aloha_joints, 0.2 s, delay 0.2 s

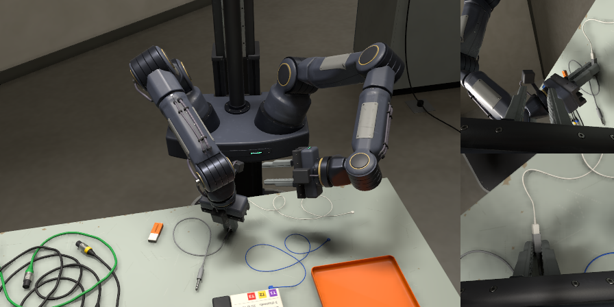R joints -16 59 6 67 -15 71 51, 527 -11 815, -21 9 -97, 38 93 0, 12. L joints 24 53 33 67 25 89 -43, 520 90 980, -33 -90 -27, 48 9 -87, 30. Torso joints 433. Camera 1427 64 1749, -79 -5 -61, -2 100 -6
[0.417, 0.918, 0.574, 1.175, 0.436, 1.545, -0.752, 0.28, -0.280, 1.035, 0.100, 1.171, -0.264, 1.244, 0.892, 0.11, 0.433]

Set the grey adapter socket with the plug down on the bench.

[0.416, 0.918, 0.574, 1.175, 0.437, 1.545, -0.751, 0.28, -0.281, 1.030, 0.099, 1.181, -0.267, 1.232, 0.894, 0.22, 0.433]
